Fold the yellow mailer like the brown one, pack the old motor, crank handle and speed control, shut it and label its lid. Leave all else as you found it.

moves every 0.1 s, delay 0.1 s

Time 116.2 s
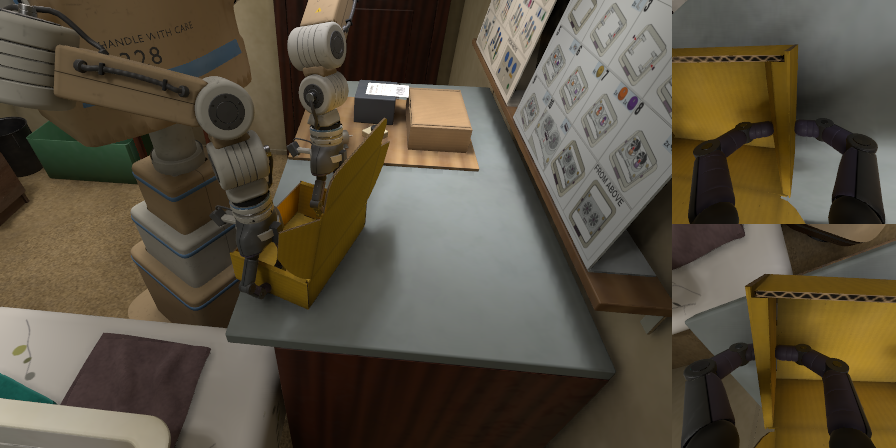C542 R474632356512599494545500589004t500476630i500497627e416539355 L497630400507598483544513589020t500519628i500482628e500536462

L498505501509500496500i500508498
L499504503504500498500t500490495i500510497
L499504505t500489495
L500503506i500511496
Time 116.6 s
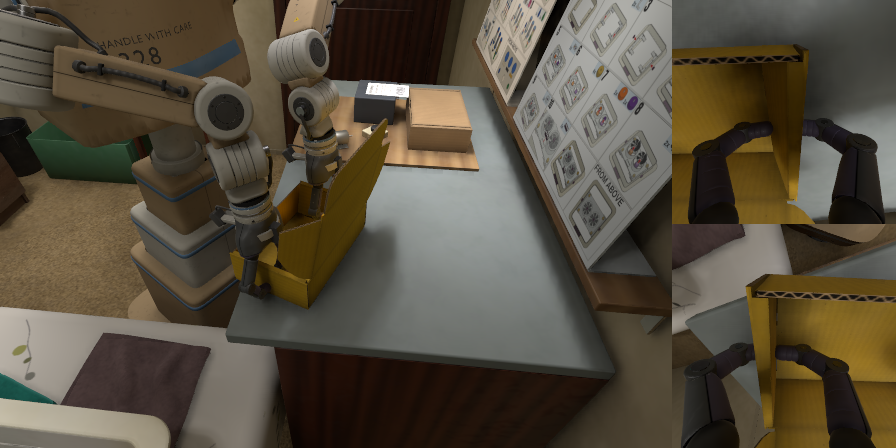C542 R474632356512599494545500589004t500476630i500497627e417539355 L497631400512599493544501590021t500519629i500481628e491537453

L500503506
L500504506t500489494i500514495
hold
L500503505t500489494i500516495
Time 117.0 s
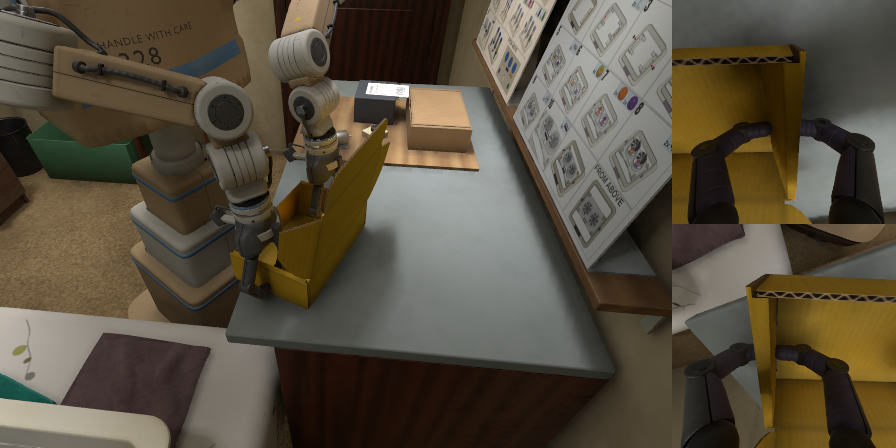C542 R474632356512599494545500589004t500476630i500497627e416539355 L497631401512599493544501590020t500516628i500480628e492537454

hold
Lt500489493i500517494
hold
Lt500488492i500519493
hold
L499502504499501501500
Rt500516493i500479478 L499500502496501502500t500487491i500520492
L499500502494501503500
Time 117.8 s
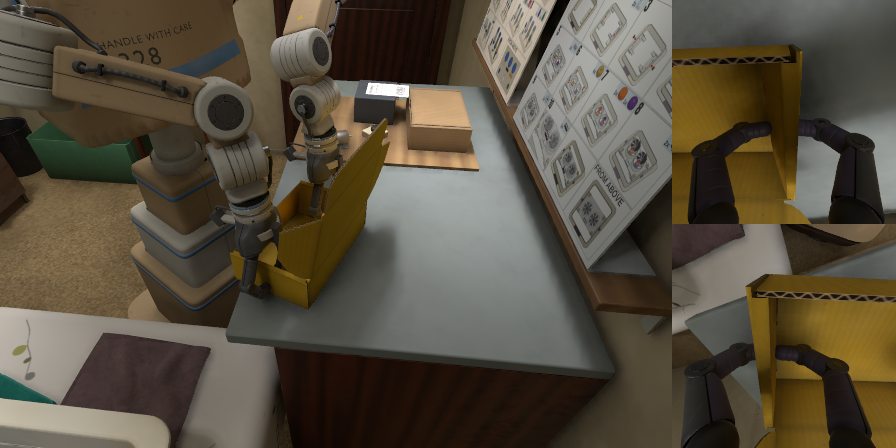C542 R474632356512599494545500589004t500476630i500497627e417539355 L497631401511599491544503590020t500516628i500480629e493536455

L499499502493500504500
L499498501492500505500
L499498501492500504500
L499498501493500504500
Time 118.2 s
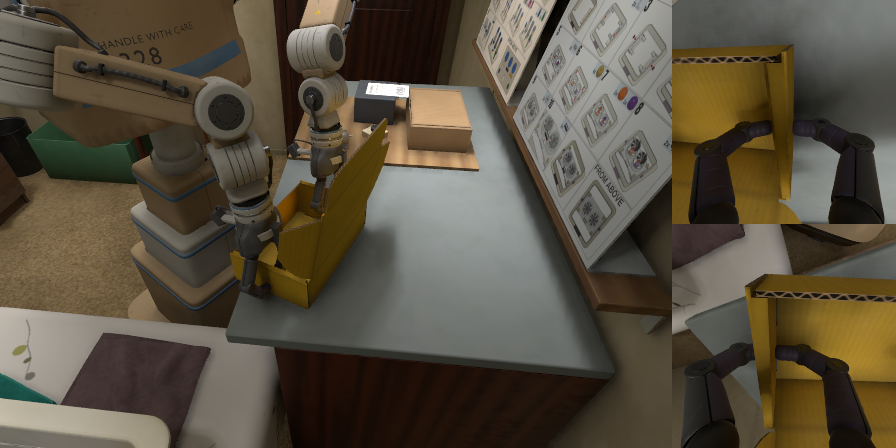C542 R474632356512599494545500589004t500476630i500497627e416539355 L497631401505598480544516588018t500516628i500481631e500536462

L499498501494500504500
L499498500496500502500
hold
L498498500t500485492i500522488
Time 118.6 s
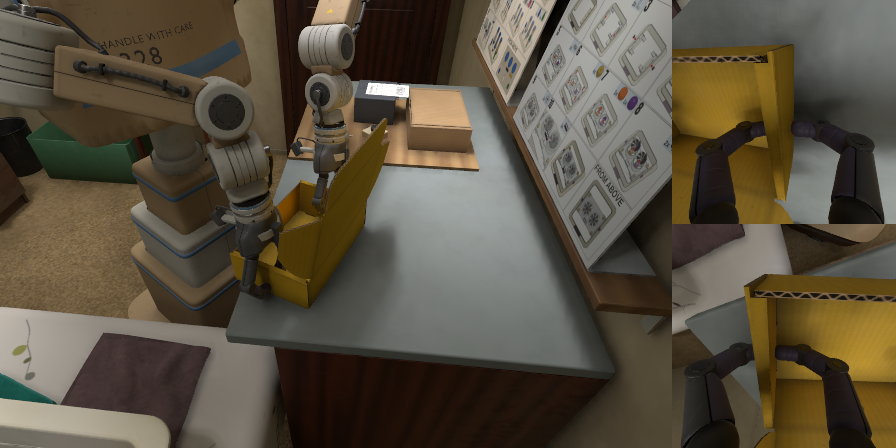C542 R474632356512599494545500589004t500476630i500497627e416539355 L497631401502596474544523587016t500515627i500482630e505537467

hold
hold
hold
Lt500485491i500518489
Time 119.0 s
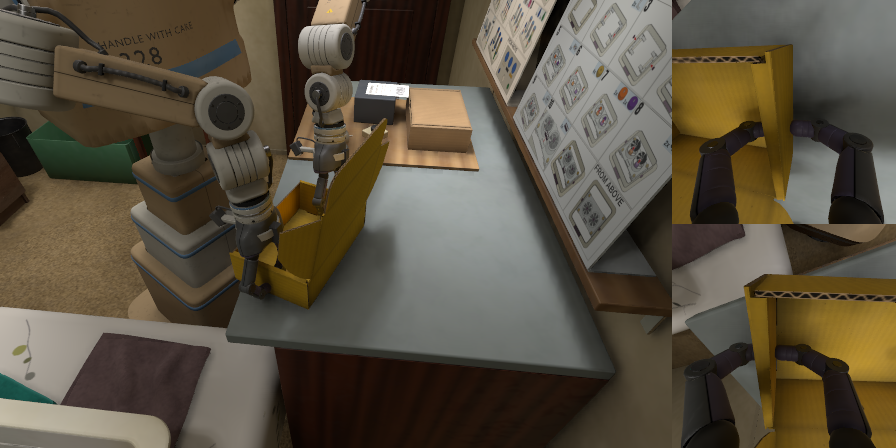C542 R474632356512599494545500589004t500476630i500497627e416539355 L497631401502596474543523587011t500514628i500486630e505537467

hold
hold
hold
hold
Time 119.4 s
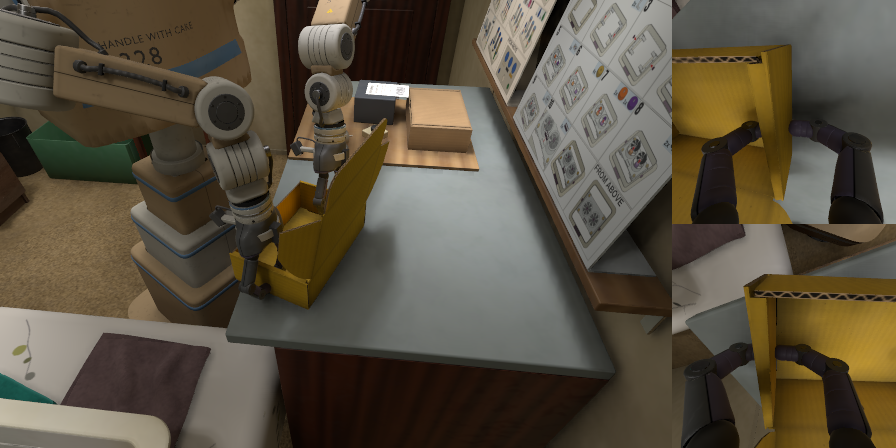C542 R474632356512599494545500589004t500476630i500497627e416539355 L497631401502597474543523587007t500512627i500488629e505537467

L498497498i500513492
hold
L498497499496500502500
L497496499493499503500
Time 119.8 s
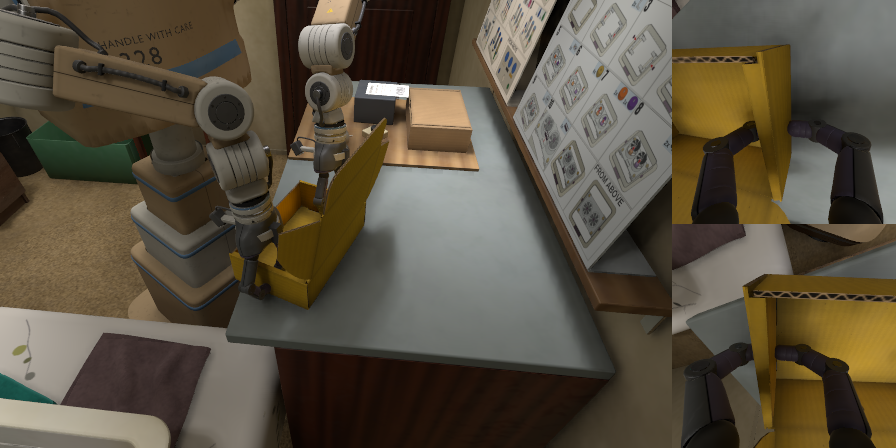C542 R474632356512599494545500589004t500476630i500497627e416539355 L497631401502596473543523587006t500512627i500489629e505537467

R500500504 L497496500492499504500
L498497500492500504500
L499498500494500503500
Lt500488493i500515490
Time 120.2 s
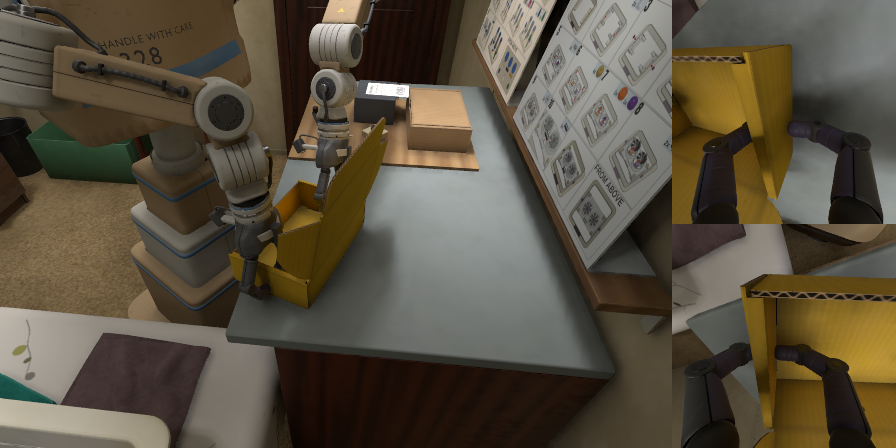C542 R474632356512599494545500589004t500476630i500497627e416539355 L497630401498593464542534584007t500511627i500488630e510539474

hold
hold
L497499499506499497500e489494483
L496501499512499494500
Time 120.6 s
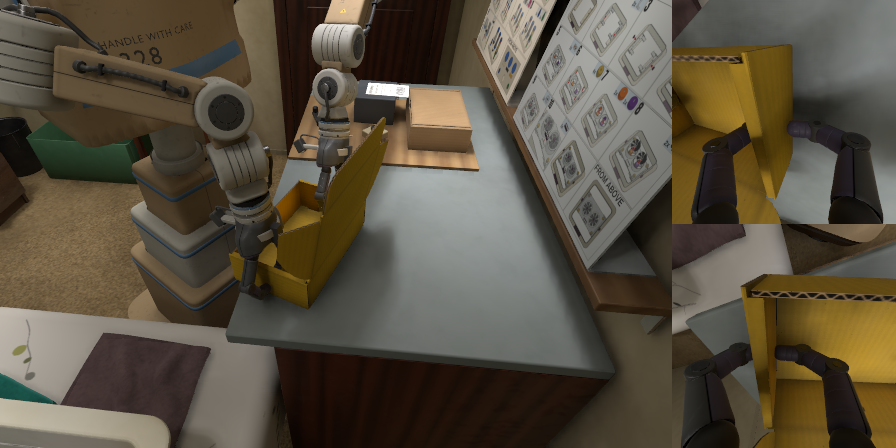C542 R474632356512599494545500589004t500476630i500497627e416539355 L497630402498593464541534585006t500511627i500488630e511539475

L497501498514499493500
L498501498514500494500
L498503499514500493500
L498505499513500493500
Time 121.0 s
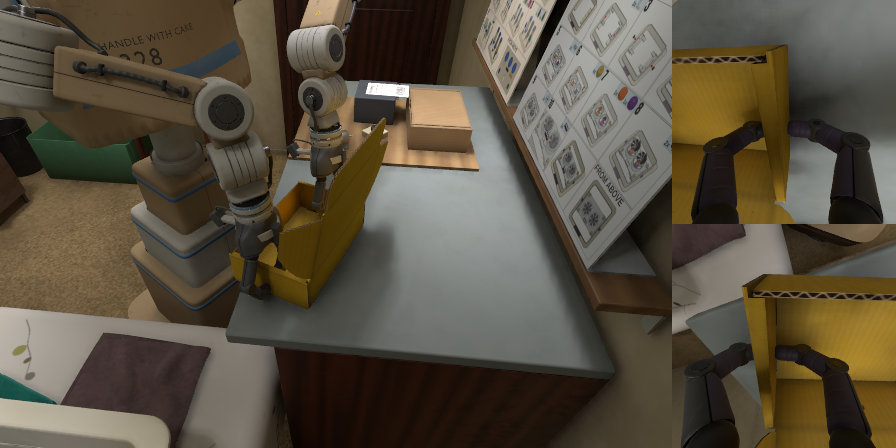C542 R474632356512599494545500590004t500476630i500497627e416539355 L497631402507599484543511589005t500511627i500489628e501537462

L498507499510500495500
L498510500506500497500t500489494i500512493
L498512500505500498500t500490495i500514491
L498513501504500498500
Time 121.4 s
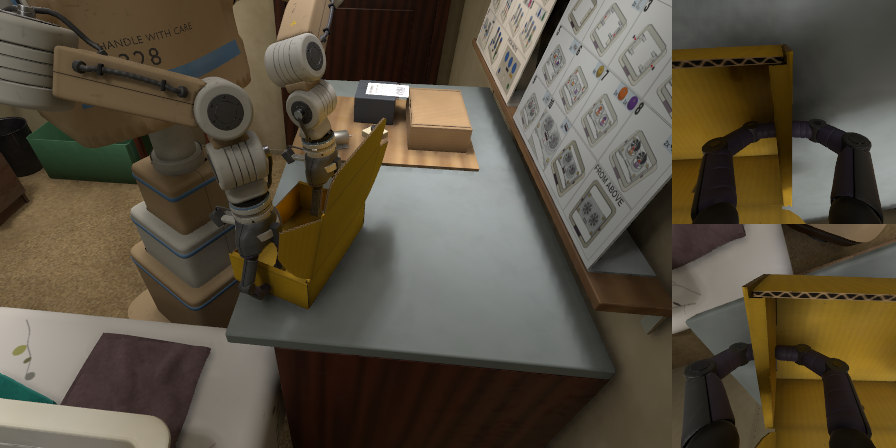C542 R474632356512599494545500590004t500476630i500497627e417539355 L497633402514599497543496590005t500511626i500489626e490538453

L498511501503500499500
L498510502
L498509502t500488495i500512496
L498507502499500501500
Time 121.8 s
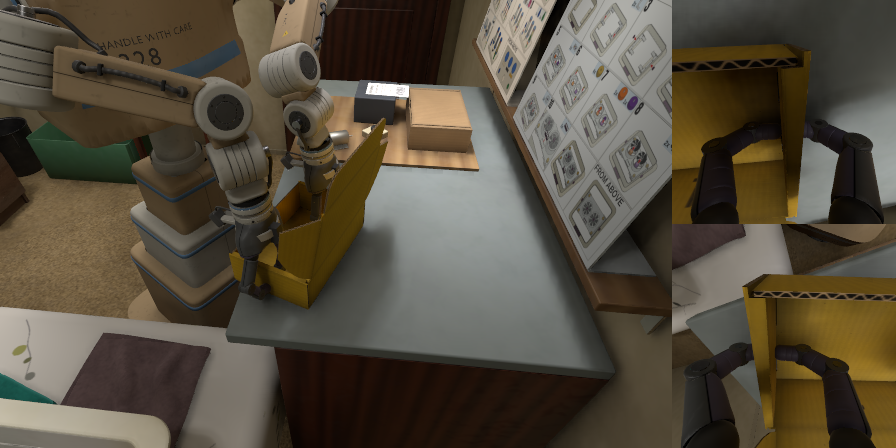C542 R474632356512599494545500590004t500476630i500497627e417539355 L497635402516599501543492590005t500513626i500490623e485541450

L498501502496500502500
L498495502494501503500
L498495502
L498497501498500501500t500485492i500517491
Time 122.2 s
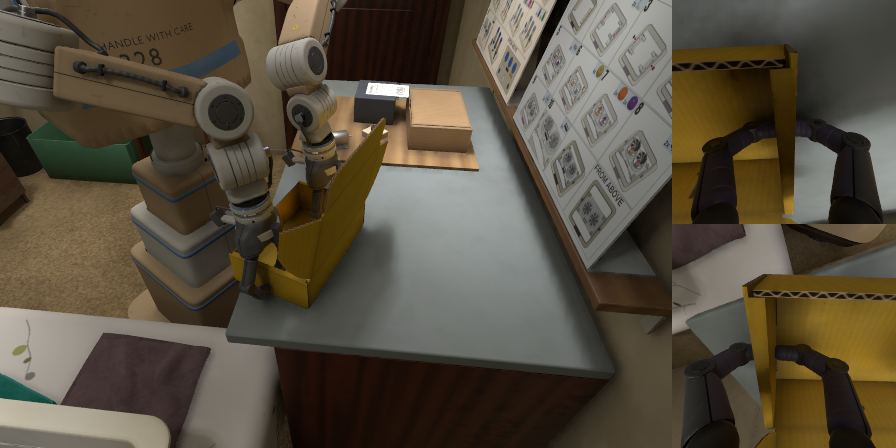C542 R474632356512599494545500590004t500476630i500497627e417539355 L497634402513599495543499590005t500511628i500490626e490539453

hold
Lt500484491i500518489
Lt500488493i500514492
Lt500496497i500505497
Lt500501500i500499500
Lt500503500i500497500
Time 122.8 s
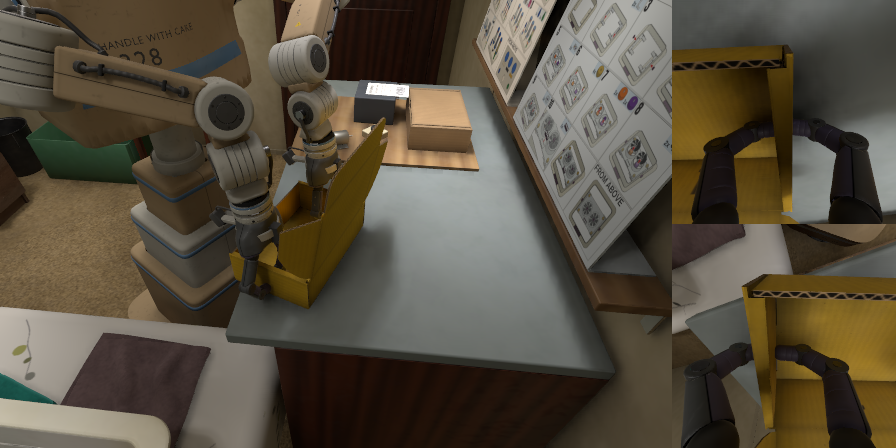C542 R474632356512599494545500590004t500476630i500497627e416539355 L497633402513599494543500590005t500512630i500491628e492538454

Lt500505500i500494500
Lt500509499i500489501
Lt500509500i500492502
Lt500505500
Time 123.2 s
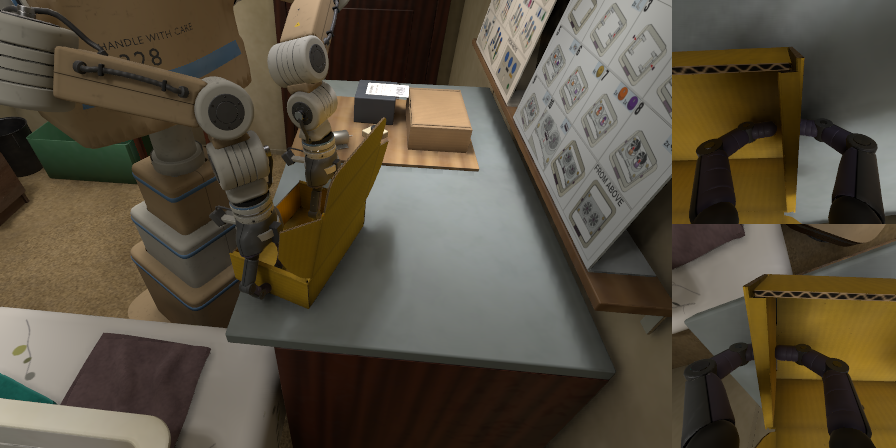C542 R474632356512599494544500590004t500476630i500497627e416539355 L497633401513599494543500590021t500520629i500483628e491539454

Lt500501501i500498502
Lt500499500
Li500499501
Lt500499500
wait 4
L500499503
L500499504
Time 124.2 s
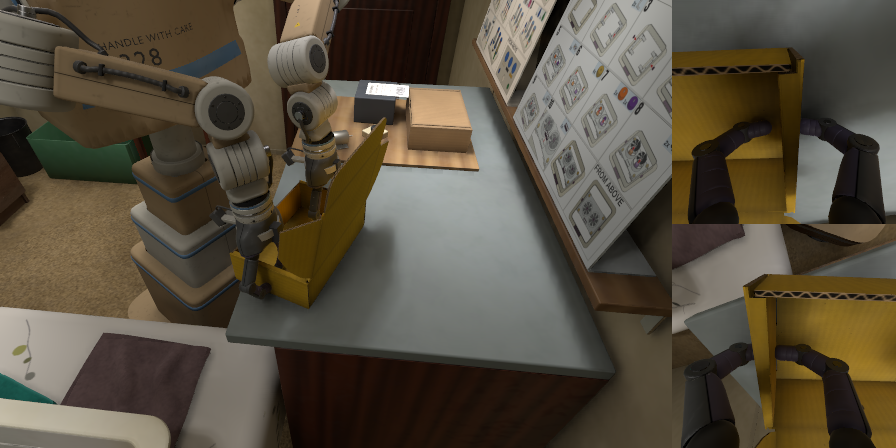C542 R474632356512599494545500590004t500476630i500497627e416539355 L497633401513599494543500590026t500522630i500479631e491539454

hold
hold
hold
L500481501t500506500i500493500
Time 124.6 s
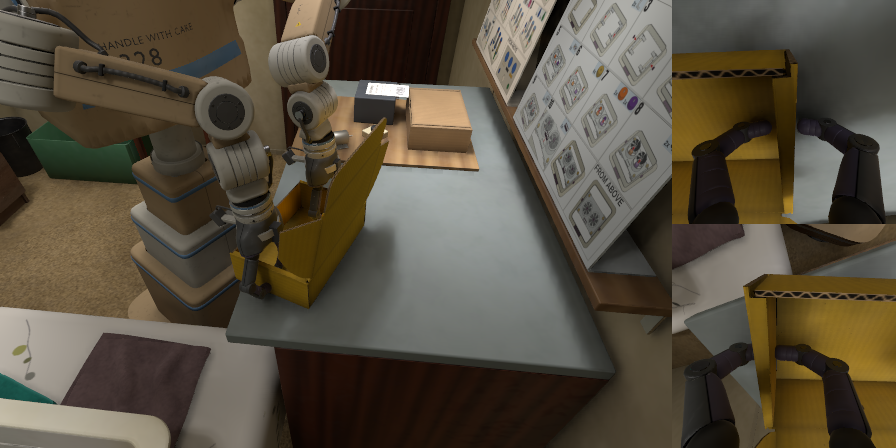C542 R474632356512599494545500590004t500476630i500497627e416539355 L497634402513599494543500590026t500522630i500479631e492538454

L499464501
L498460500499500501500t500505500
L497463496497500502500
L492476484493500504500
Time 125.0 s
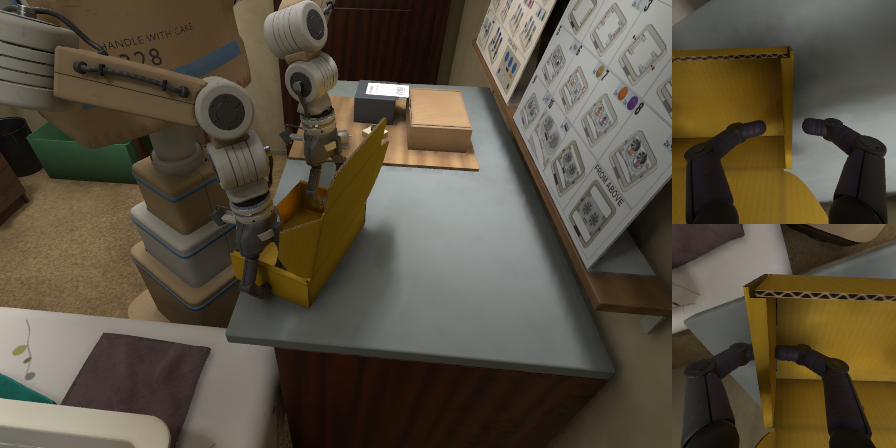C542 R474632356512599494545500590004t500476630i500497627e416539355 L497620401512599493543502590038t500528630i500473631e493531456

L487490474490500505500
L490503481493500504500
L496511494
L499515500499500500500
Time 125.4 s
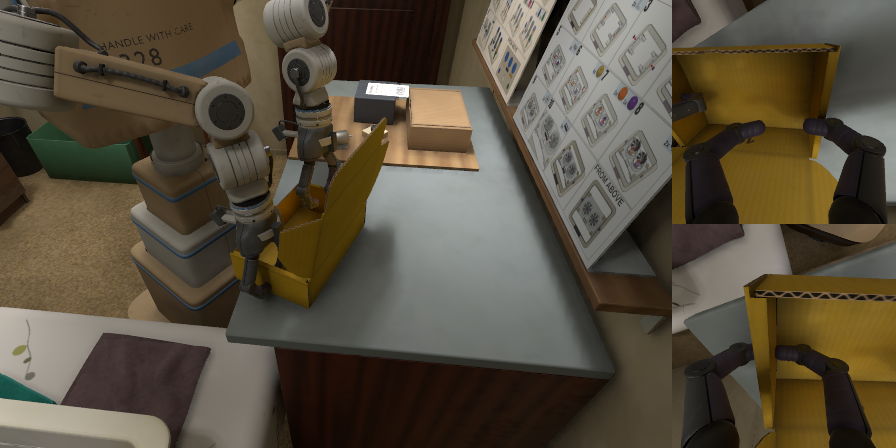C542 R474632356512599494545500590004t500476630i500497627e417539355 L493617393506598483543513589039t500528630i500472631e493530456

L499515502
L499514502
Lt500502504
Lt500503505
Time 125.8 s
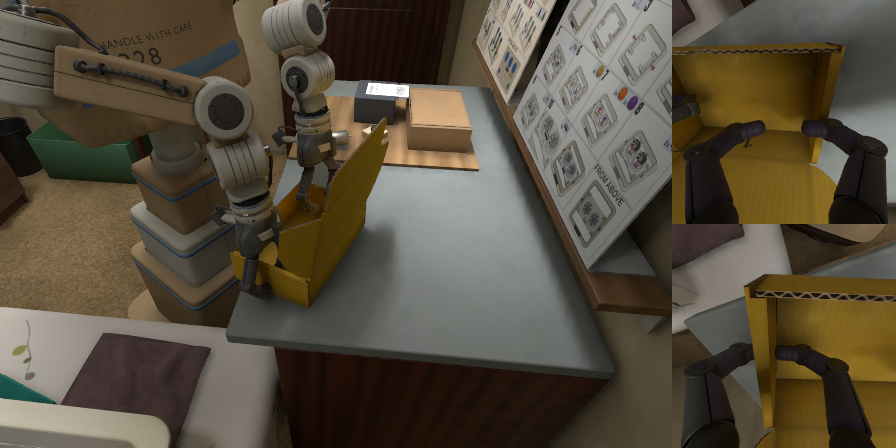C542 R474632356513599494544500590004t500476630i500497627e417539355 L493619393508598484543511590037t500526626i500472631e492532455

Lt500504506
Lt500504507
Lt500505507
Lt500506507
L499514501t500506507
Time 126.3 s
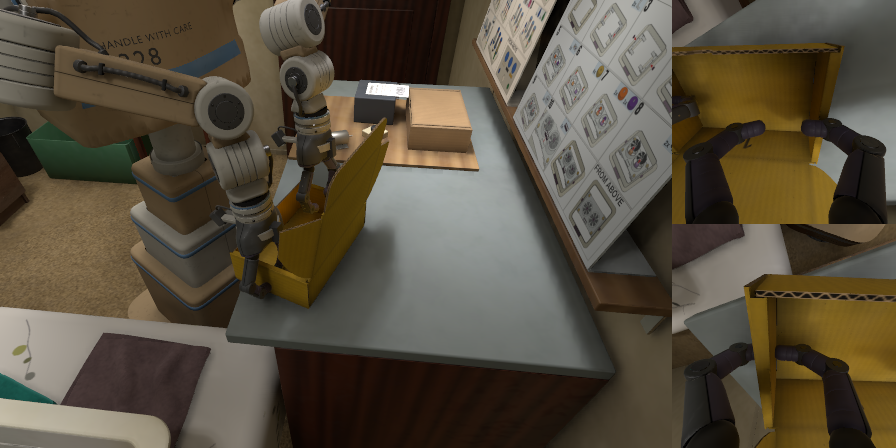C542 R474632356512599494544500590004t500476630i500497627e417539355 L493619393508598485543510590037t500526627i500472631e491532454

L499516501t500507508
hold
hold
Lt500508509
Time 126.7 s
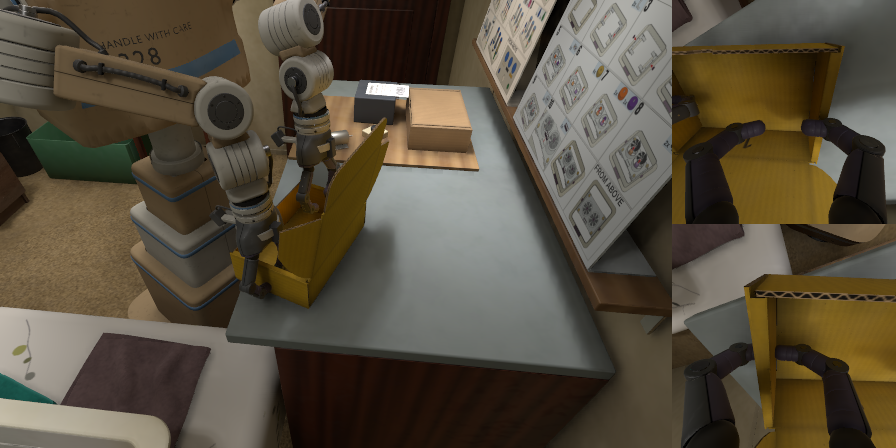C542 R474632356513599494544500590004t500476630i500497627e417539355 L493619393509599485543510590037t500526628i500472631e490532454

Lt500509509
hold
L499517501
L499514501t500511508i500498500
L500500502
L502484504496502503500t500510507
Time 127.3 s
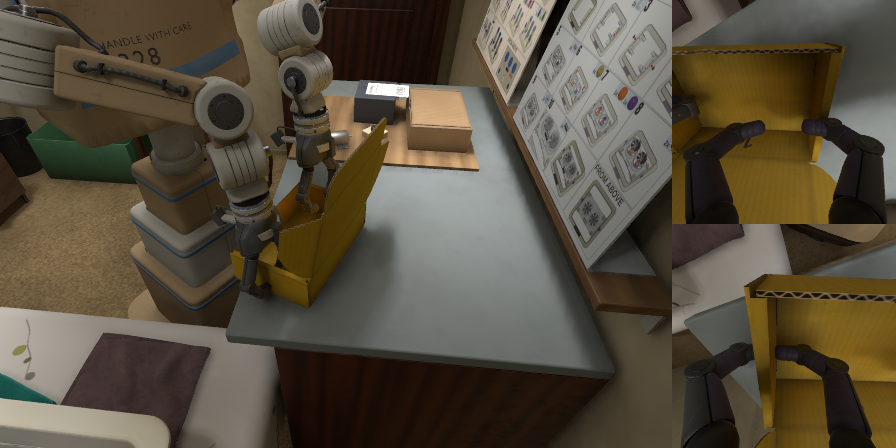C542 R474632356512599494544500590004t500476630i500497627e417539355 L493619393509599486543509590039t500527629i500472631e490532454

L507473511495505501500
L510469517494509499500t500500498
L513473522494513497500t500495495
L515477525494515496500t500494495
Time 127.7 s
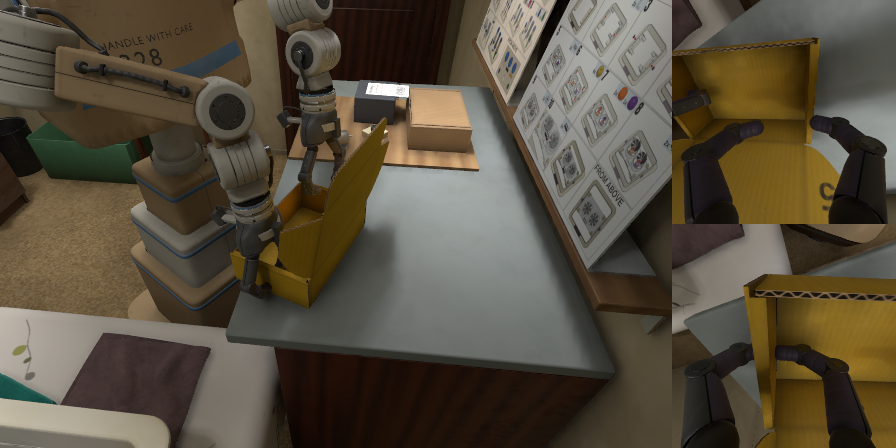C542 R474632356512599494545500590004t500476630i500497627e417539355 L495610396507598480549514586049t500536636i500471631e497525462

L516480525495516496500t500496496
L518481525495516496500
L520485518495516497500e515492531
L525490510496516498500
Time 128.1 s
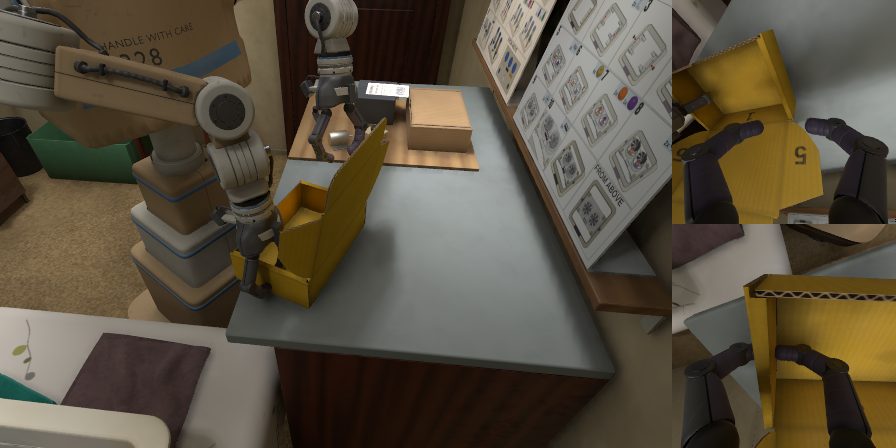C542 R474632356512599494545500590004t500476630i500497627e416539355 L503601406508595470569517570043t500530630i500471631e508519479

L533498497497515500500
L535504484498513502500
L521506470499510501500
L503505464499505500500
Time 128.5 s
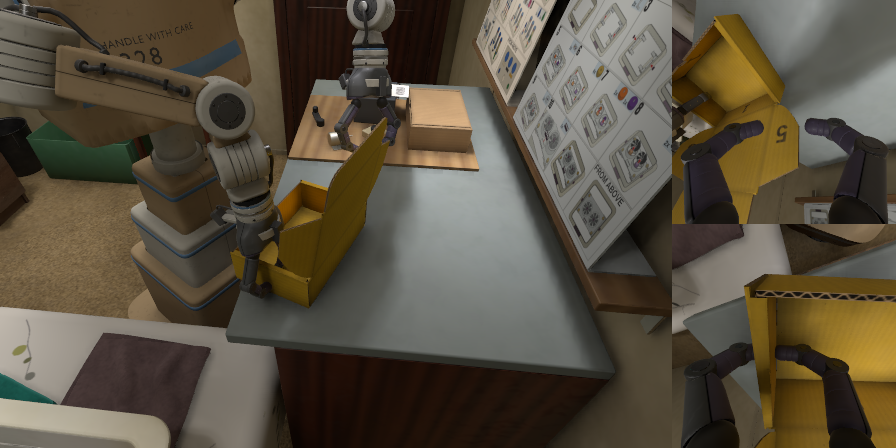C542 R474632357512599494545500590004t500476630i500497627e417539355 L516599405500593464583520553043t500530630i500471631e511520484

L495502474500495500500
L494499490500486500500
L496498499499482499500
L496499500499482499500
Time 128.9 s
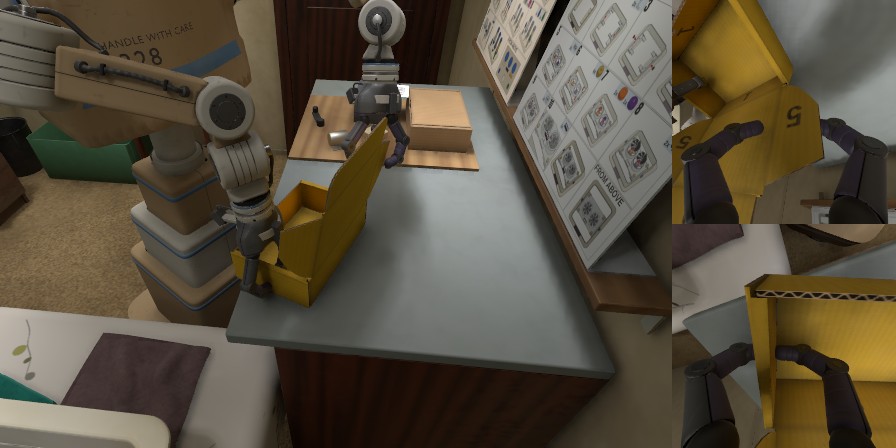C542 R474632357512599494545500590004t500476630i500497627e417539355 L517601394501593464580521557043t500530630i500471631e506523473

L496498500500482500500
L495498501500482500500
L495498502500482499500e494498493
L494498502500481499500e491497489
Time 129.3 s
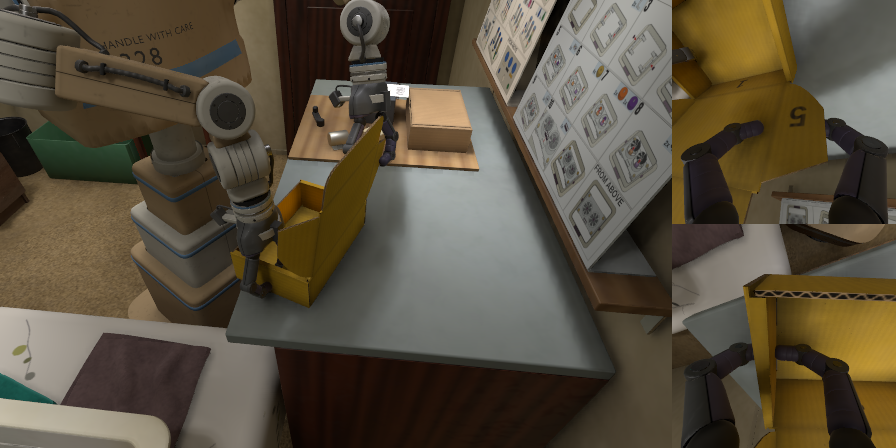C542 R474632357512599494545500590004t500476630i500497627e417539355 L516601394511593465562521576043t500530630i500471631e505524472

L494497501500482500500
L493497500500482500500
L492498499500481500500
L490498499500481500500
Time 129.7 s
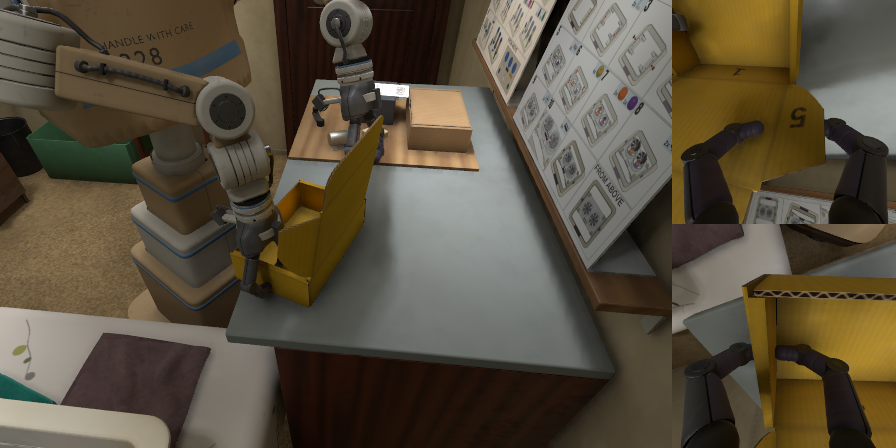C542 R474632357512599494544500590004t500476630i500497627e417539355 L514600395521593470539521590043t500531630i500471630e502522468

L490498497500482500500
L488498494500481500500t500498501e478500478
L486498488500481500500e468498472
L485498483500483500500t500498500i500498501e462500470
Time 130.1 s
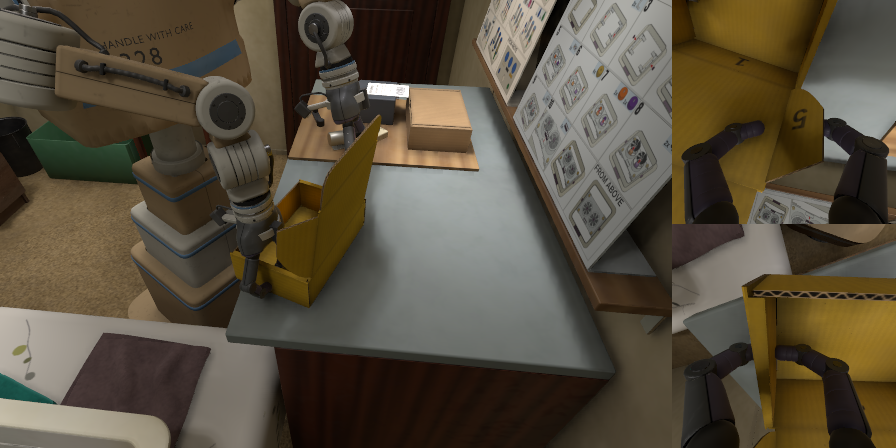C542 R474632356512599494544500590004t500476630i500497627e417539355 L511599393528593477513521597043t500531630i500472630e496522461

L488498487500489500500e472504479
L493498497500497500500e491502494
L486497511501506501500e506492507
L477495521503514503500
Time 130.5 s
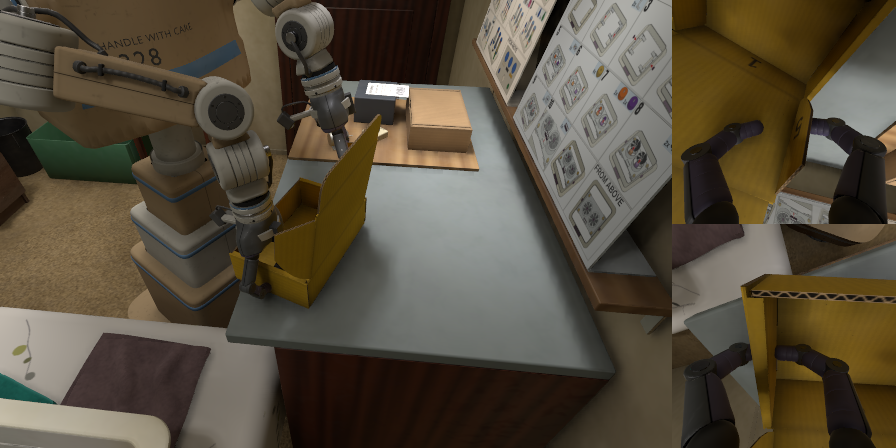C542 R474632356512599494545500590004t500476630i500497627e417539355 L506599389531593482497520598043t500530631i500470631e486522454

L476497523504517504500i500501499
L482502522505517504500t500499499
L489506520506516505500t500501500
L494506519506515506500
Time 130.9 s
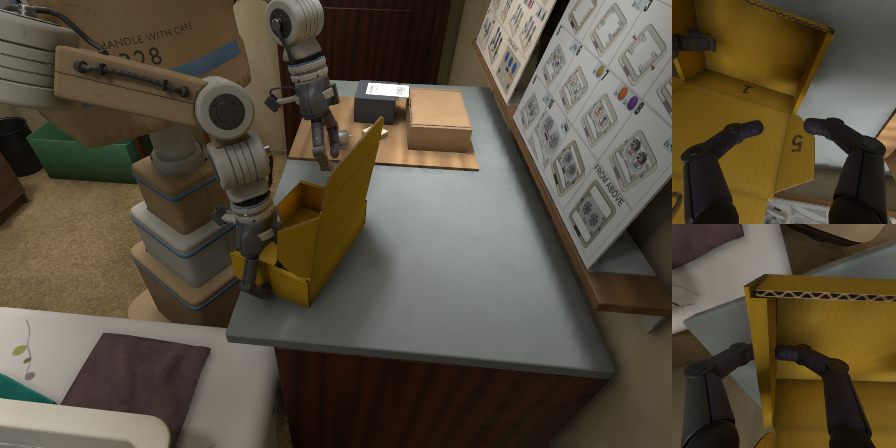C542 R474632356512599494545500590004t500476630i500497627e417539355 L497599397523595480518515597042t500529630i500471630e492517461

L498498526506514505500
L501488535505512504500
L503479540504509504500e516482533
L505475540503508503500e510475535
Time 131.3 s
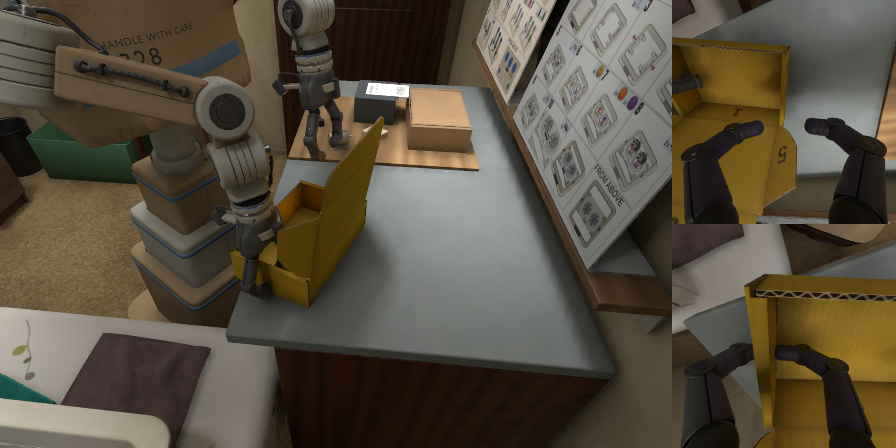C542 R474632356512599494545500590004t500476630i500497627e417539355 L496598408513598484537510592042t500530630i500471630e499515469

L503483526502505502500e504482523
L500493510
L499498501
hold
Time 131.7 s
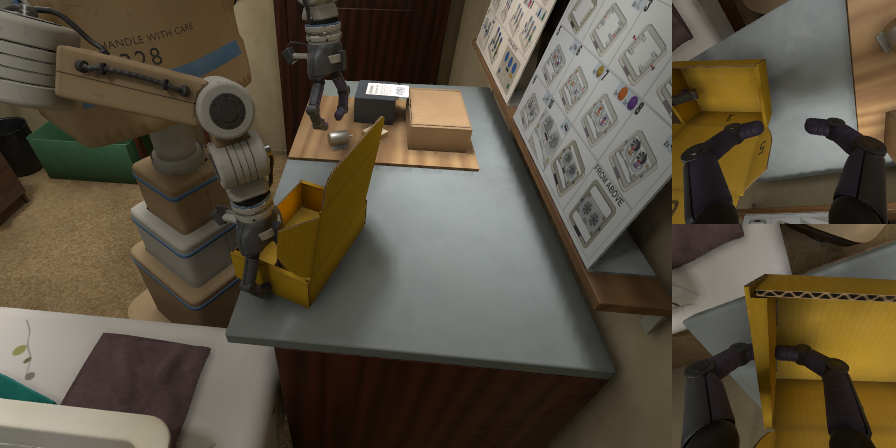C542 R474632357512599494545500590004t500476630i500497627e417539355 L497592419509599486544509589043t500530630i500471630e502508480

hold
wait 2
L499499500
hold
Rt500516494i500479477
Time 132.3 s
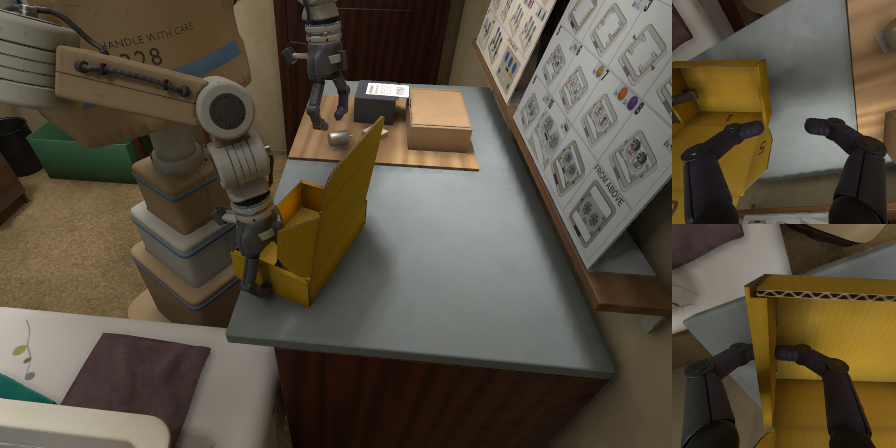C542 R474632357512599494545500590004t500476630i500497627e417539355 L497592419509599486544509590043t500530630i500471630e502508479

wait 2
Lt500502502i500498503
Lt500510509i500489510
Lt500523515i500473516
Lt500537513i500467513
Li500472507
